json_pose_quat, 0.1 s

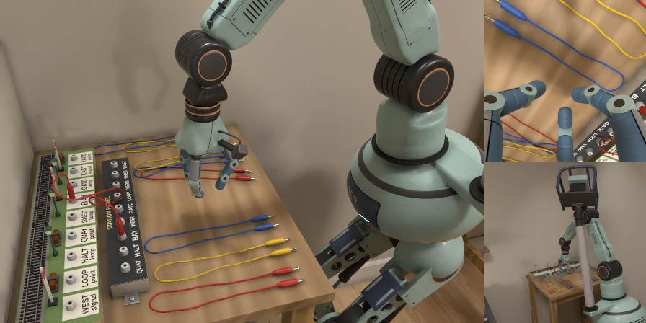R 430 60 100, 5 0 -100, 100 2 5, 30, tips 0 -34 147, 15 8 147, -15 9 147. Base. Camera 557 744 612, -24 -80 -55, -96 29 0
{"arm": {"position": [0.430, 0.060, 0.100], "rotation": [0.020, 0.699, 0.714, 0.017], "gripper": 0.030, "thumb": [0.000, -0.034, 0.147], "index": [0.015, 0.008, 0.147], "middle": [-0.015, 0.009, 0.147]}, "base": [0.000, 0.000, 0.000]}

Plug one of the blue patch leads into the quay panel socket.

{"arm": {"position": [0.384, 0.081, 0.084], "rotation": [0.003, 0.696, 0.718, 0.004], "gripper": 0.029, "index": [0.015, 0.009, 0.147]}}
